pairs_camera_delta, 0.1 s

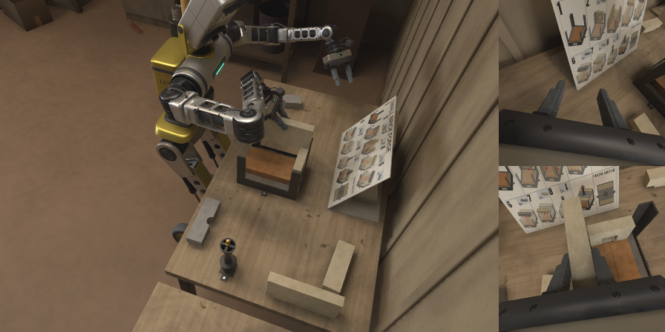R 136 -160 1382, 62 65 44, -33 72 -60, 32. L 396 -352 1541, 31 95 8, -90 32 -29, 52. Base. Camera 1193, 3 -63 -78

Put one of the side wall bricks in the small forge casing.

R: position x=+0 y=+16 z=+21 rotation rx=+0.3 ry=+0.1 rz=-0.1 grip=-32 | L: position x=+0 y=+0 z=+0 | base forward=+0 left=+0 turn_left=+0.0
